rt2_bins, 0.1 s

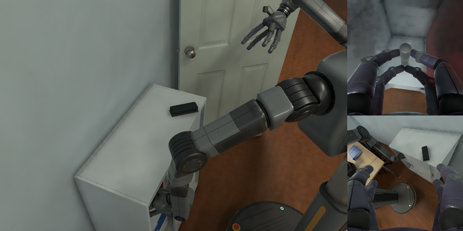R 553 8 1245, -22 76 -62, 92 -5 -40, 151, tips 22 -87 176, 22 87 176, -22 87 176, -22 -87 176. L 332 666 615, 48 59 -64, 77 -63 0, 19, tips 22 19 175, 22 -19 175, -22 -9 172, -22 7 171. Camera -397 800 1883, 68 -27 -68, -37 -93 0

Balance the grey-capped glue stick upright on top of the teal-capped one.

0 128 128 128 128 128 128 0 128 128 128 128 128 128 128 128 128 128 128 128 128 128 128 128 128 128 247 128 129 129 128 125 129 128 128 128 128 128 128
